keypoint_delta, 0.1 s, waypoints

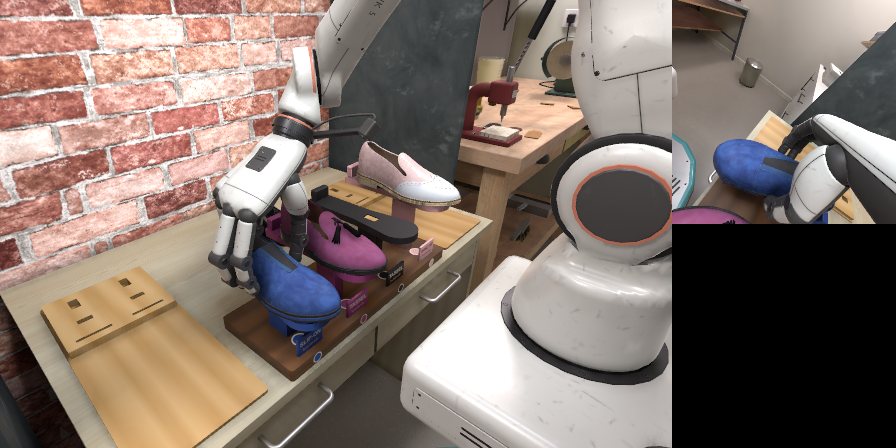R -99 350 508, 1 100 0, -67 1 -75, 74, tips 21 19 176, 34 114 178, 9 114 178, -14 57 94, -30 56 84. Base. Camera 495, 0 48 88, 100 0 0

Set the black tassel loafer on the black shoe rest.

R499490499505499506496500495t500494500i500505500m500506500r500500500l500500500 B500500500
